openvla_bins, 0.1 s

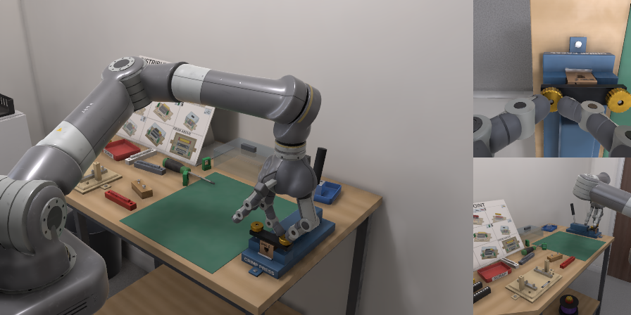R 102 153 961, 0 91 42, -74 -29 61, 6, tips 0 -14 171, 30 109 169, 0 15 175, -30 114 166. Camera 637, 0 -91 -42

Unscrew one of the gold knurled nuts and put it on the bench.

128 128 129 128 122 125 0 128 127 129 128 128 128 128 131 129 128 127 129
